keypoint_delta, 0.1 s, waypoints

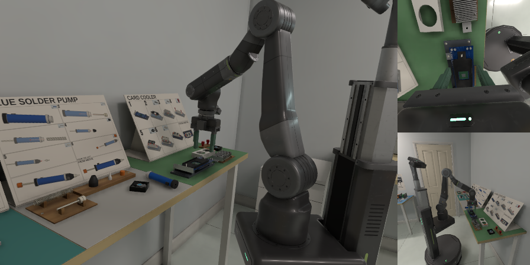R 41 275 1063, -1 100 -1, 87 0 -49, 62. Base. Camera 360, 2 20 98, 100 -8 0

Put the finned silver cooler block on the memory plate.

R538496563501501500501500499 B500500500
